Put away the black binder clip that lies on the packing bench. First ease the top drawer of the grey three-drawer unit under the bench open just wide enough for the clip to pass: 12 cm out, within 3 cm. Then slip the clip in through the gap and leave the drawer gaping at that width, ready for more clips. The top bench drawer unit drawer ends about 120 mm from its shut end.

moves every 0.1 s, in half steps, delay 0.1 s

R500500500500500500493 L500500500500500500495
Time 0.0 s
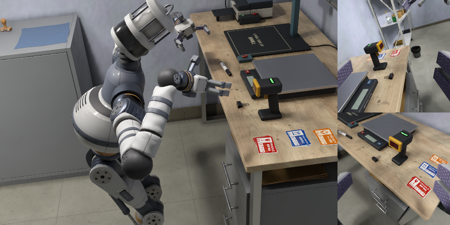C534 R519691565562550561573493432120e457702482 L510704683534507406410531470120e425715735

R499514506496498502500 L507508489498498504500
R498534516491494507486 L518520470495494511489
R499556526487488511500 L532534451492488517500
R498574532482484514480 L541544436489484523481
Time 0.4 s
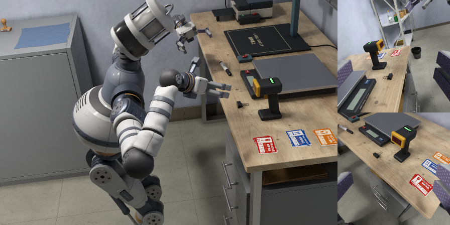C534 R519698568557556560576493435106e460701482 L514708677538506408409524465110e426715735

R498588538478482516500 L547550425487482527500
R496594540476482515489 L549554421487482529493
R496594540476480515500 L551556421488480531500
R494598540476480515492 L553556419490480531492
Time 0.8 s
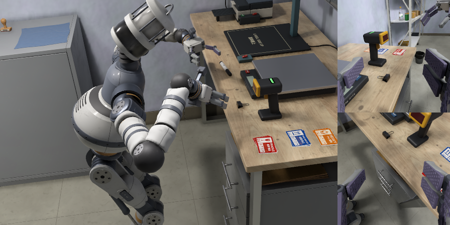C534 R519718577541572556585492448087e469698485 L525719660548507412412501452093e435710736

R492598535476480515500 L553556421494478532500
R492598533474478515489 L555558422496476532486
R490598531475478511500 L551556427501474528500
R489600529473480509485 L548554435507472527486
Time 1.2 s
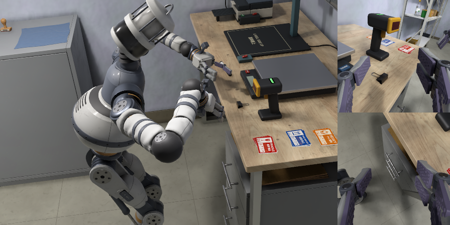C534 R517740584524585547593493464070e483696493 L537731644559516421423481439071e454707734

R487600525473480507500e569510550 L538540448511470523500
R488600521473480505482e568518556 L528526463516470520494
R486600517474482501500e562520555 L521516478518470516500
R486602515474482497489e560526561 L512512485519470514500
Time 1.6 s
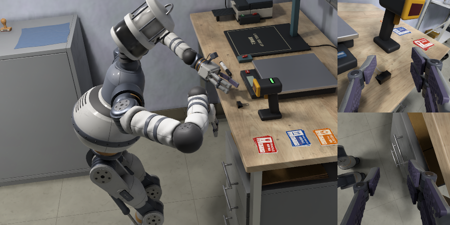C534 R514762589515594531598491480041e498699505 L543738635571534438442478422056e468710728

R490600513475482491500e555532563 L507504493519470514500
R495602511478484485500e549542562 L503502494518470516500
R501600512482486480500e540554557 L496502496518470518500
R506600515487486476500 L494504495518470520500
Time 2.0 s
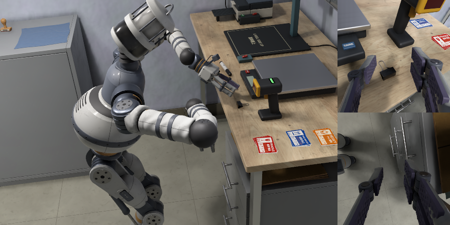C534 R513784592520596517598480494034e509708518 L544738634577549460464484408056e479705721

R516600520491488471500 L493504493518470520500
R522598523498488468500 L493504493516472522500
R527594527502490466500 L493502491513472524500
R531592532504490464500 L491504489513472524500
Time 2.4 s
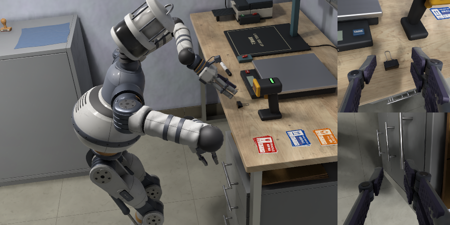C534 R517806597539590516591459504034e512724530 L542739632574565483486491401056e491697709

R533584530504492464500 L491506489511472523500
R531574528504494468500 L491504491512476521500
R525558525505496474500 L493502491510480517500
R520542518504498480500 L495504493507486513500
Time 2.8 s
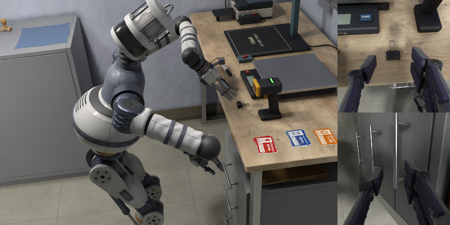C534 R523822604557579520580440507034e510739538 L540740630564576502505499400056e498692696

R513526510503498488500 L498502496503492508500
hold
L500500500
R502498500500500498500
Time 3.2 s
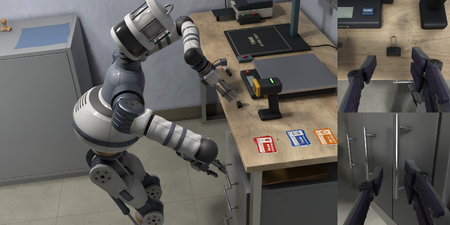C534 R524825605561576522577436507034e508742540 L540740630561579505509500400056e499691694

hold
hold
R508508503 L506508501
R519522508 L518522502
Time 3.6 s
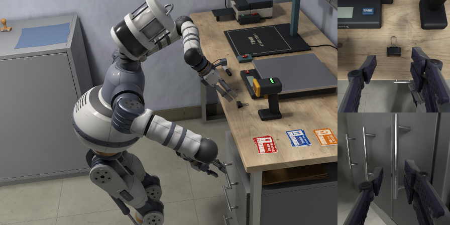C534 R525826605562575522576435507034e508743541 L540741630562579505508500400056e499692694

R529534513 L530536503
R532538516 L534544502
R531534514 L532540504
R525528511 L524530503
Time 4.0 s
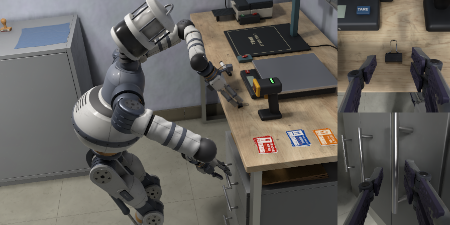C534 R532833608562575522576435507034e507746545 L547749630561579506509500400056e500697693

R515518506 L516518502
L506508501
R500500500
R500500500502500500466 L500500500500498498460
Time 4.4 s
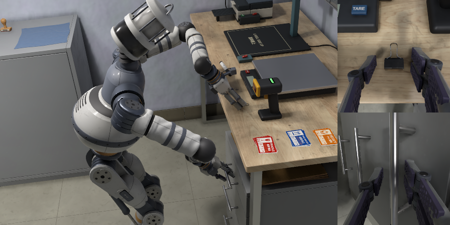C534 R534835609562575522576436507034e507747546 L549752631561579505508500400056e500698693

L500500500500498500460
R500500500 L500500500500500500460
hold
L500500500500500500460
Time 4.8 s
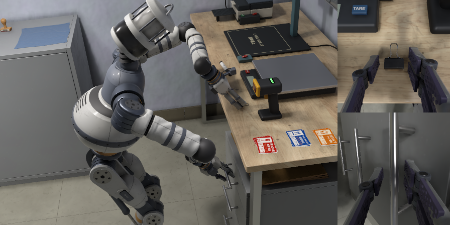C534 R534836609562575523576436507019e507747546 L549752631562578506509500400031e500698693

L500500500500500500469
hold
R488502501 L498494500
R470502499 L498484498
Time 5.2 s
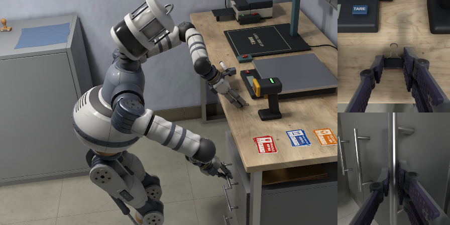C534 R534835609562575523576435507011e507747546 L549751631562578506509500400031e500698693

R446502496 L498476500
R426502494 L496470500
R418502495 L494468499
R422502495 L496470500
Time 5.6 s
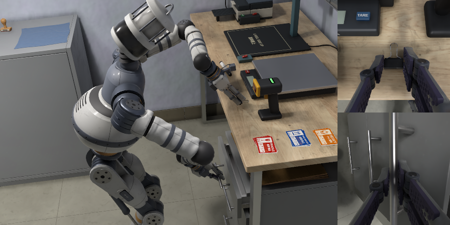C534 R521835608562575523576435506011e505750545 L549745631562578506509500400031e500695693

R424502495e480528498 L498476500
R426502496e478528498 L498480500
R440502495e482522502 L498488500
R456502497500500502523e488516503
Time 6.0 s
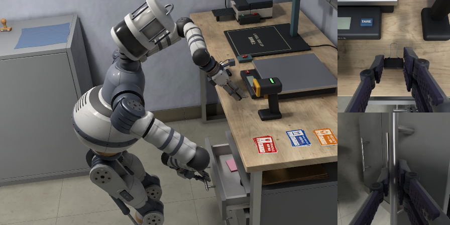C534 R506835606562575523576435507011e500756545 L548741631562578506509500400031e499692693

R474502499e492510501
hold
hold
R496502502
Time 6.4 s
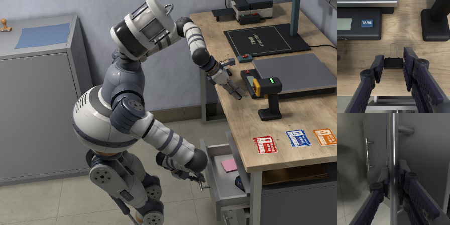C534 R503836606562575523576435507022e499757545 L548741631562578506509500400031e499692693

hold
hold
hold
R487482494 L476500495
R469462486500500500514 L451502490
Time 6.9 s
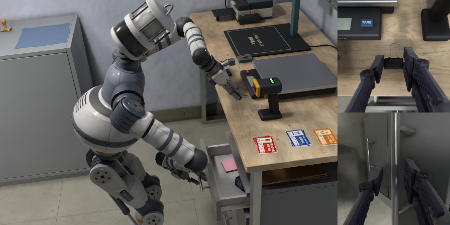C534 R502835606562575523576435507034e500757545 L548741630562578506509500400031e499692693

R455450473 L425502484
R448446458498500500540 L410502480
R451458434498500500540 L398506476
R457474415500502500540 L398514476
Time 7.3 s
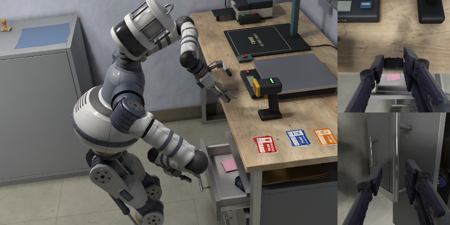C534 R492824599561576523576436507056e499755538 L531742627563578505509500400031e500689690

R464484411500502500540 L423544473
R469488420500502498535 L453574471e525520440
R477492437 L481596472e523528442
R481494454498500500500 L499602474e520544452
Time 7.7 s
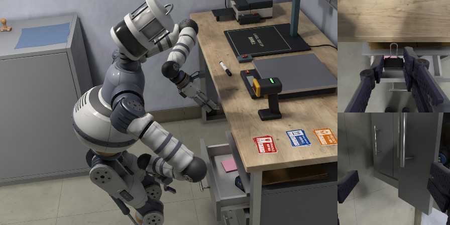C534 R485821582562575523576436506120e497753526 L517753621562578506509501400031e505693677

R491498477 L507606475
R499500494 L509606477498502502500
L509604477
L509606475
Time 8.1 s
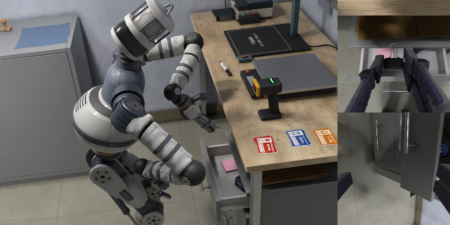C534 R483820577562576522576436507120e496752524 L518776616562578506509501400031e508707669

L509606475
L509604477
L512602479
L518598482498502502500
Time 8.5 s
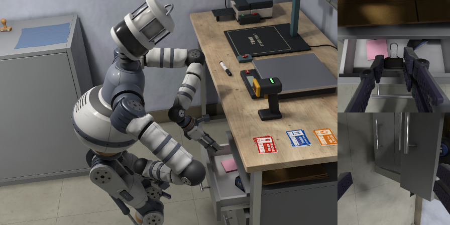C534 R483820577562576522576436507120e496752524 L520799610562578506509501400031e507723661

L525586489497502508500
L532576498498500514500
L538568502498500514500
L540566504496502514500
